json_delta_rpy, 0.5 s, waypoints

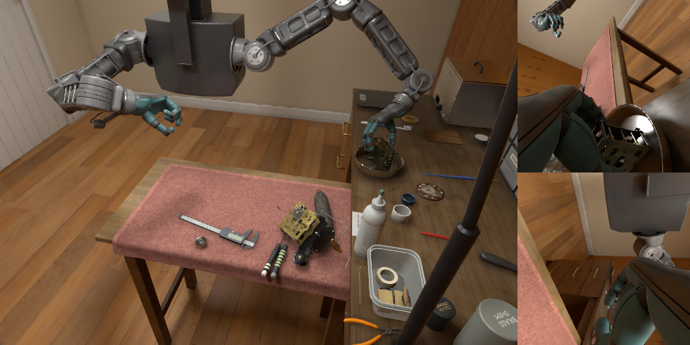R 452 117 934, 0 77 -64, -100 3 3, 9, tips 18 30 106, 17 65 108, 7 44 74, -10 40 66. L 238 686 823, 45 9 -89, -36 93 -9, 61, tips 15 -8 124, 21 -85 125, 4 -84 125, -13 -84 121. Camera 1176 514 1388, -77 -18 -61, -23 97 0

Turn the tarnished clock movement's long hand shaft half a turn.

{"right": {"position": {"x": 0.2, "y": 0.2, "z": 0.2}, "rotation": {"roll": 0.1, "pitch": -0.1, "yaw": 0.0}, "thumb": {"thumb_x": 0.4, "thumb_y": -0.4, "thumb_z": 0.0}, "index": {"index_x": 0.1, "index_y": 0.7, "index_z": 0.0}, "middle": {"middle_x": 0.0, "middle_y": 0.1, "middle_z": 0.2}, "ring": {"ring_x": 0.0, "ring_y": -0.2, "ring_z": -0.4}}, "left": {"position": {"x": -6.5, "y": -1.5, "z": 34.0}, "grip": 0.63, "thumb": {"thumb_x": 0.2, "thumb_y": -0.5, "thumb_z": 0.0}, "index": {"index_x": 0.0, "index_y": 0.4, "index_z": 0.1}, "middle": {"middle_x": 0.0, "middle_y": -0.2, "middle_z": -0.1}, "ring": {"ring_x": -0.2, "ring_y": -0.4, "ring_z": -0.2}}}
